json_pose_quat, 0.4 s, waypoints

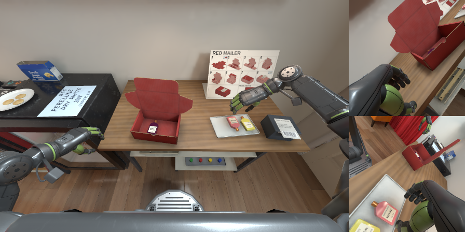R 502 -338 936, 14 0 -99, -12 99 -2, 53, tips 15 13 124, 21 81 125, 4 81 125, -13 81 121, -27 83 109. L 323 326 927, 27 -10 -96, -89 36 -29, 40, tips 14 -20 124, 21 -75 125, 4 -75 125, -13 -75 122, -28 -77 109. Base. Head 0 50. Camera 98 0 1378, 64 0 -77, 0 -100 0
{"right": {"position": [0.502, -0.338, 0.936], "rotation": [0.072, -0.061, 0.996, -0.006], "gripper": 0.053, "thumb": [0.015, 0.013, 0.124], "index": [0.021, 0.081, 0.125], "middle": [0.004, 0.081, 0.125], "ring": [-0.013, 0.081, 0.121], "little": [-0.027, 0.083, 0.109]}, "left": {"position": [0.323, 0.326, 0.927], "rotation": [0.083, -0.553, 0.821, -0.118], "gripper": 0.040, "thumb": [0.014, -0.020, 0.124], "index": [0.021, -0.075, 0.125], "middle": [0.004, -0.075, 0.125], "ring": [-0.013, -0.075, 0.122], "little": [-0.028, -0.077, 0.109]}, "base": [0.000, 0.000, 0.000], "head": [0.001, 0.873]}

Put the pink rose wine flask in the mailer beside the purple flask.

{"right": {"position": [0.502, -0.334, 0.841], "rotation": [0.073, -0.079, 0.994, -0.005], "gripper": 0.057, "thumb": [0.015, 0.011, 0.124], "index": [0.021, 0.083, 0.125], "middle": [0.004, 0.083, 0.125], "ring": [-0.013, 0.084, 0.121], "little": [-0.027, 0.085, 0.109]}, "left": {"position": [0.323, 0.325, 0.927], "thumb": [0.014, -0.020, 0.125], "ring": [-0.013, -0.075, 0.121], "little": [-0.027, -0.076, 0.109]}}
